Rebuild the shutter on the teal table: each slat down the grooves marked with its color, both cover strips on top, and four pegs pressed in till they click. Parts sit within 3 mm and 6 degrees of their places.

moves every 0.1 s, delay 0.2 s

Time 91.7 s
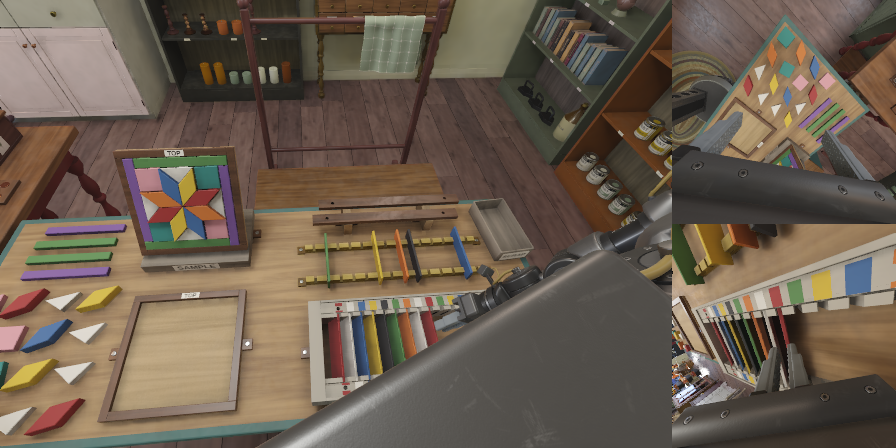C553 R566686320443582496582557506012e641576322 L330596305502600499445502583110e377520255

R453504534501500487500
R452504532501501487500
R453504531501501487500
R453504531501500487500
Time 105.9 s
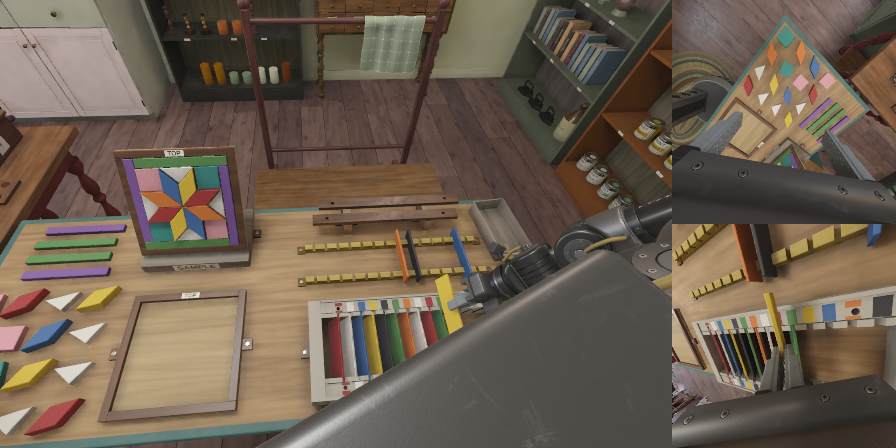C553 R575678324452588502588547510005e645566318 L330596305502600499445502584110e376520255

R516515484500500506500
R507513494
hold
hold
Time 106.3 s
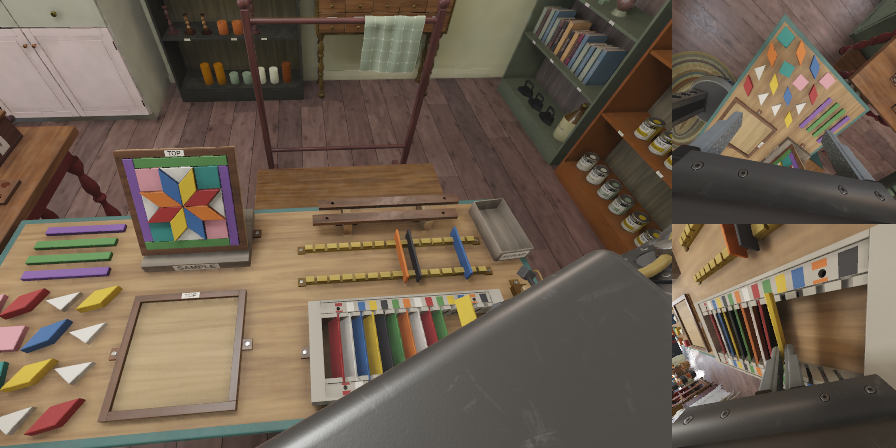C553 R584681314442582502581557511005e648567314 L330597305502600499445502584110e376520255

hold
R502509500
R501514499
R501515498496502500500
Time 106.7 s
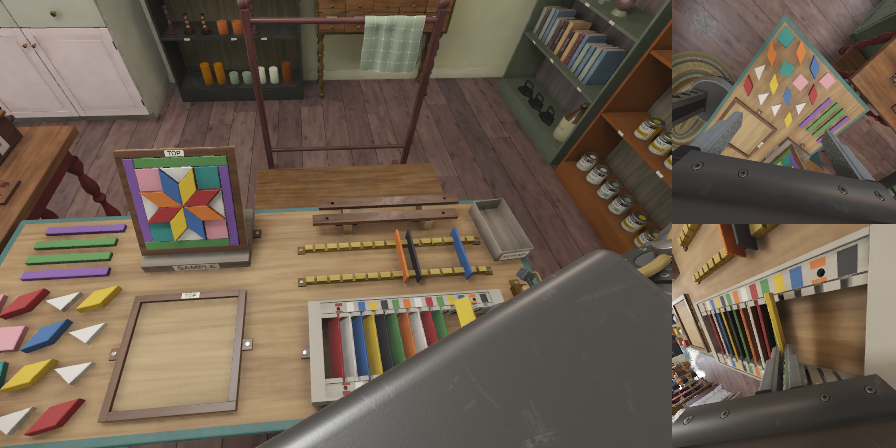C553 R584682314442582502581557511005e648568314 L330597305502600499445502584110e377520255

R499514498493502499500
R494519500493501499500
R487524501496500500500
R486525501498499500500
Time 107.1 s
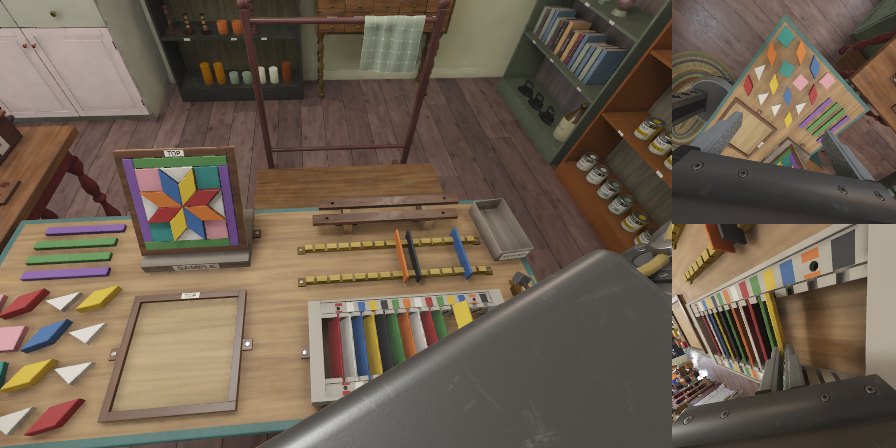C553 R583686313443582498582557507005e646571316 L330597305502600499445502584110e376520255

R489521500
R494514500
hold
hold
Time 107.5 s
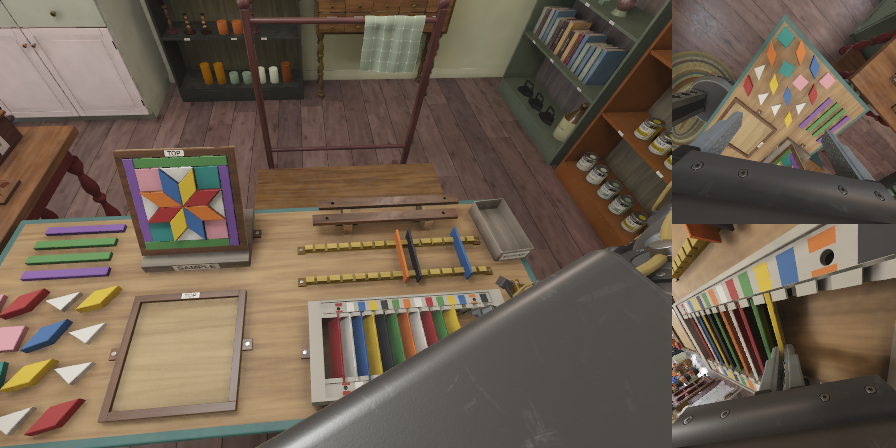C553 R578694313443582496582557507005e642579319 L330597305502600499445502584110e377520255

hold
hold
hold
R501505501
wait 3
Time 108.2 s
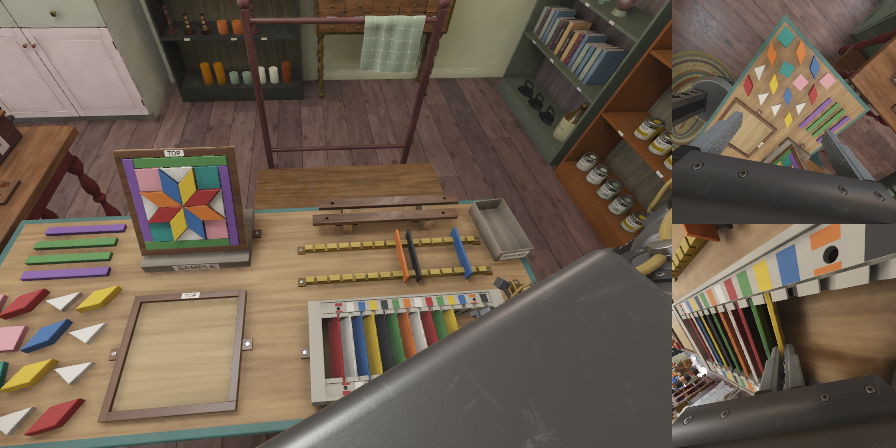C553 R578694313443582496582557507005e641580320 L330597305502600499445502584110e377520255

R501504501500501501510
R501504501500501501507
hold
hold
hold
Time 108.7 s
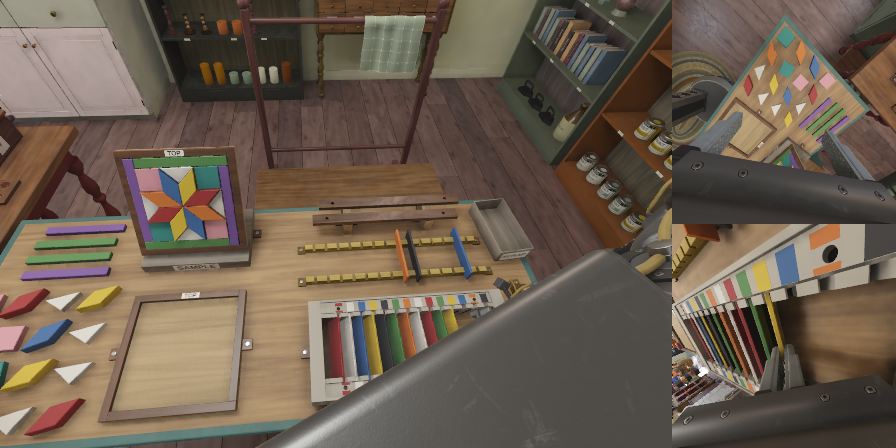C553 R578694313443582496581558506006e641580320 L330597305502600499445502584110e377520255

hold
R505497502
R512486505
R514479517
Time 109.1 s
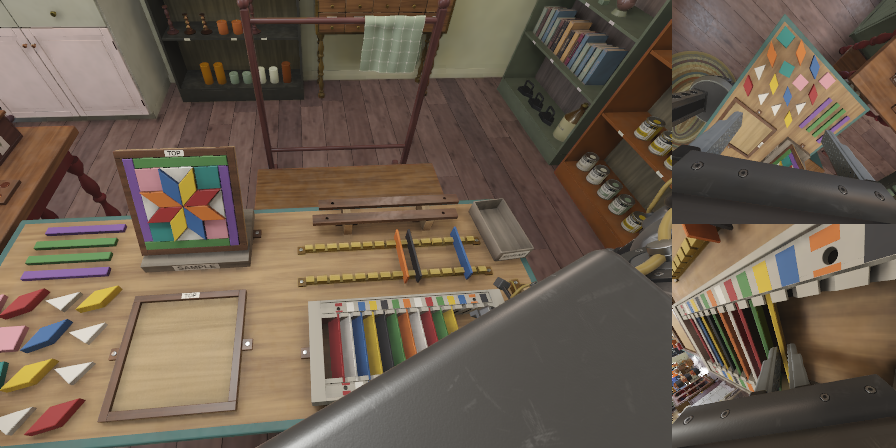C553 R578694313442582496581558506012e641580320 L330597305502600499445502584110e377520255

R509479533
R505485547500500497510
R507494552500500490500
R510501554501501484500
